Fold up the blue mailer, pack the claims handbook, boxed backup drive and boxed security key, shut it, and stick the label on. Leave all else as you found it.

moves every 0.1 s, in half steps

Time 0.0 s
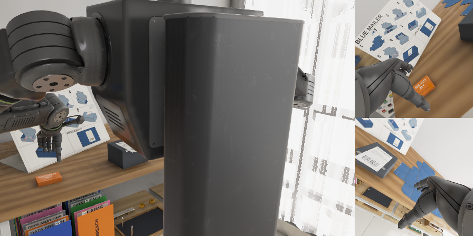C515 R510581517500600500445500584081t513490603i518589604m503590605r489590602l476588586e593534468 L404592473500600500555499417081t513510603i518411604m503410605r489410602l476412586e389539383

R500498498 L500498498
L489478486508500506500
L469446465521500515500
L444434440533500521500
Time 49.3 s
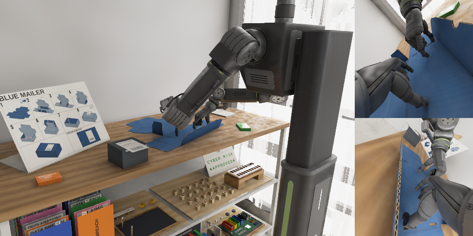C515 R535613613494600497410493456041t513503598i513577599m505537562r492534555l482533550e628561607 L508613604505599514465515408051t513504604i513419605m505463563r492466555l483467550e505564504

hold
R512498490500498500500 Lt500501500
R523498483 L502500498500502500500
R527498475 L502502498500508500500t500499500
R523498471 L504504496502514500500
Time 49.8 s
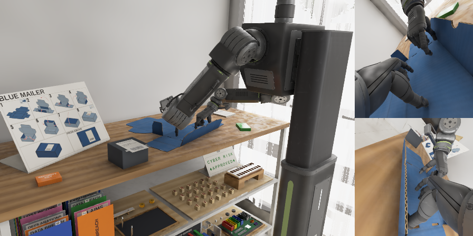C515 R538613611494600497411493456041t513503598i513577599m505537562r492534555l482533550e631561606 L508613604506599514464515408051t513505604i513419605m505463563r492466555l483467550e505563504

R517498469 L504504496502518500500
R515500467500500500500t501499500 L506504494502520498500t499498500
R513500466 L506504496502520498500t498498500
R511502466t503498500 L506504496502520500500
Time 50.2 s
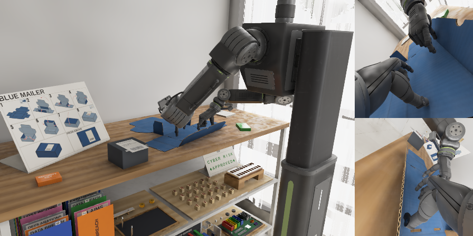C515 R540613606494600497411493456041t510503598i513577599m505537562r492534555l482533550e635562605 L509613603508599514454516413050t514504603i513419605m505463563r492466555l483467550e504562506

R511502468 L506504496502520500500t497498500
R509502472t504498501 L506504496502518500500t497498500
R507500480t505499501 Lt497498500
Lt497498500
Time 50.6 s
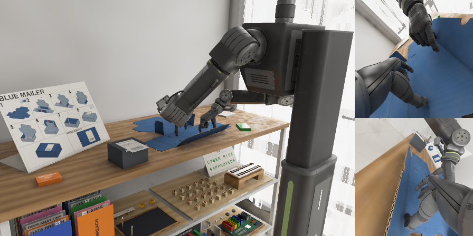C515 R542613601494600497411494455042t510502598i513577599m505537562r492534555l482533550e637563604 L509613603508599513445515418049t514503603i513419605m505463563r492466555l483467550e504561508

hold
R502502498t506499500
Lt497499500
R500500500 L502504498500502498500
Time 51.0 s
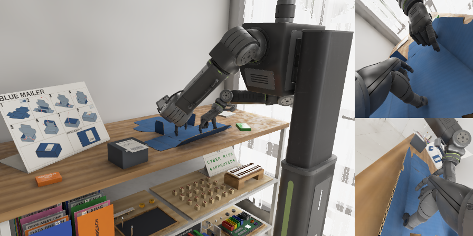C515 R542613601494600497411494455042t512502599i513577599m505537562r492534555l482533550e637563604 L509613603509599513445515418048t513502603i513419605m505463563r492466555l483467550e504561508

R492498508 L502510500496502502500
R485490515t502502498i500497497 L504516500492502506500t497499500
R485466513t499505494i500494494 L504520500488500508500
R492440510500502502500 L502524498488500508500t497500500
